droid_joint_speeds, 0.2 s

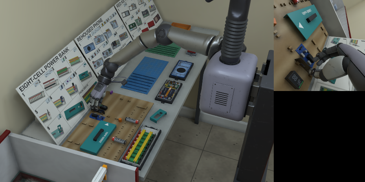R joints 96 12 30 55 16 -37 -110, 607 -29 41, 18 3 -98, 10 99 5, 16, tips 13 25 105, 20 54 106, 5 54 106, -8 33 56. Torso joints 828. Base. Camera -64 1010 1065, 33 -72 -61, -92 -40 -1

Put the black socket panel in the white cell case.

[-0.18, -0.04, 0.03, -0.21, 0.00, -0.05, -0.04, 0.80, 0.000, 0.000, 0.000, 0.000, 0.000, 0.000, 0.000, 0.000, 0.000, 0.000, 0.000, 0.000, 0.000, 0.000, 0.000, 0.00]
